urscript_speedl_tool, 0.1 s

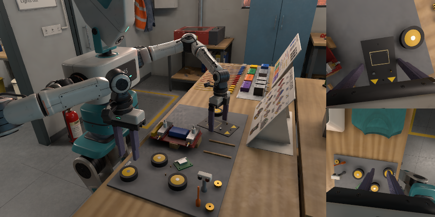R -140 481 615, 0 100 0, -90 0 44, 45. L 253 631 1027, 0 100 0, 67 0 75, 128. Base. Camera 658, -2 46 89, 100 5 0

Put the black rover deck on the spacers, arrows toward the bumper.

speedl(in_tool([0.000, 0.000, 0.000, 0.00, 0.00, 0.00]), a=5) # right
rq_move(165) # right
speedl(in_tool([-0.004, 0.001, 0.016, 0.00, 0.00, 0.00]), a=5) # left
rq_move(0) # left
set_base([0.000, 0.000, 0.00])
